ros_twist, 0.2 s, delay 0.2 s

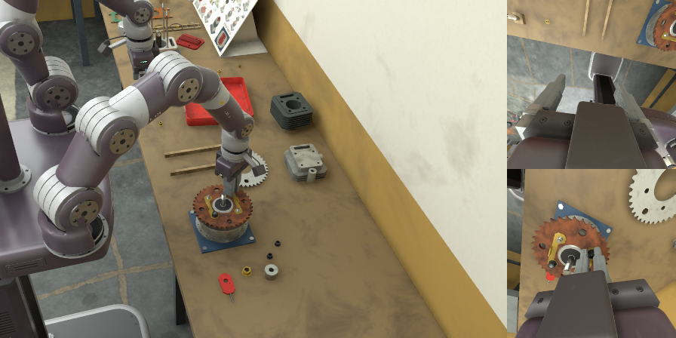R 461 -12 113, -1 0 -100, 81 59 -1, 12. L 279 221 307, 1 0 -100, 0 -100 0, 94. Base. Camera 87 -997 1199, 29 66 -69, 94 -32 9

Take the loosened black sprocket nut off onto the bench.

right_twist: {linear: {x: -0.002, y: 0.002, z: -0.002}, angular: {x: 0.01, y: 0.00, z: 0.03}}
right_gripper: {position: 0.000}
left_twist: {linear: {x: 0.000, y: 0.000, z: 0.000}, angular: {x: 0.00, y: 0.00, z: 0.00}}
left_gripper: {position: 0.094}
cmd_vel: {linear: {x: 0.000, y: 0.000}, angular: {z: 0.00}}
